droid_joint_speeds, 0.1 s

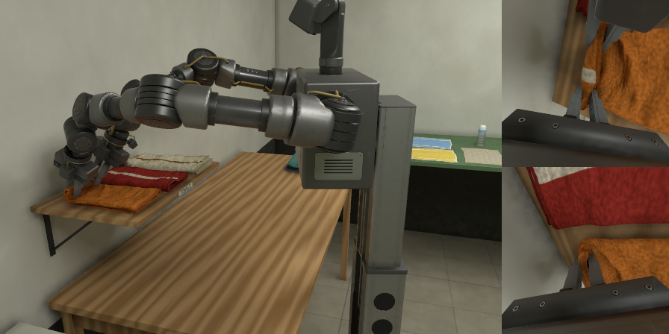R joints 106 -7 -126 57 -48 7 85, 741 0 341, 50 11 -86, -85 24 -47, 13. L joints 101 9 -118 53 -42 21 38, 767 89 340, 37 -36 -86, -85 25 -47, 15. Torso joints 872. Base. Camera 206 1200 765, 5 -95 -31, -100 -5 -2

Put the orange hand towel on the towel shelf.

[-0.02, -0.05, -0.03, -0.18, 0.00, 0.11, -0.09, 0.73, -0.02, -0.03, 0.01, -0.12, 0.03, 0.05, -0.02, 0.69, 0.001, 0.000, 0.000, 0.00]
